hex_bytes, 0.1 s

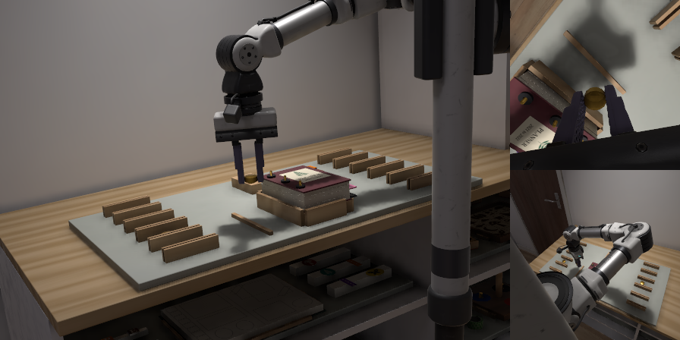R -34 310 1132, 1 100 0, -100 1 -1, 24. Base. Camera 418, -2 26 97, 100 8 0

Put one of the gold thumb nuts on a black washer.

7A97AC7B27FA7F95A5FFF800800800
